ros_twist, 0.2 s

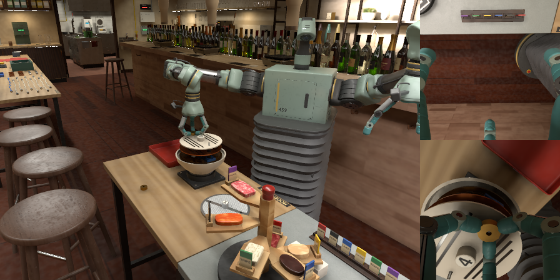R 345 -351 955, 0 0 -100, -90 43 0, 22, tips 0 -20 131, 15 10 131, -17 9 132. L 527 364 1141, 0 0 -100, 0 -100 0, 142, tips 0 82 147, 71 -41 147, -71 -41 147. Base. Camera 1375 259 1411, -82 -43 -37, -46 89 0

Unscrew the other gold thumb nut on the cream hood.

right_twist: {linear: {x: -0.002, y: -0.005, z: 0.001}, angular: {x: -0.01, y: 0.01, z: 2.24}}
right_gripper: {position: 0.007}
right_thumb: {thumb_x: 0.000, thumb_y: 0.000, thumb_z: 0.000}
right_index: {index_x: 0.000, index_y: 0.000, index_z: 0.000}
right_middle: {middle_x: 0.000, middle_y: 0.000, middle_z: 0.000}
left_twist: {linear: {x: 0.000, y: 0.000, z: 0.000}, angular: {x: 0.00, y: 0.00, z: 0.00}}
left_gripper: {position: 0.142}
left_thumb: {thumb_x: 0.000, thumb_y: 0.000, thumb_z: 0.000}
left_index: {index_x: 0.000, index_y: 0.000, index_z: 0.000}
left_middle: {middle_x: 0.000, middle_y: 0.000, middle_z: 0.000}
cmd_vel: {linear: {x: 0.000, y: 0.000}, angular: {z: 0.00}}
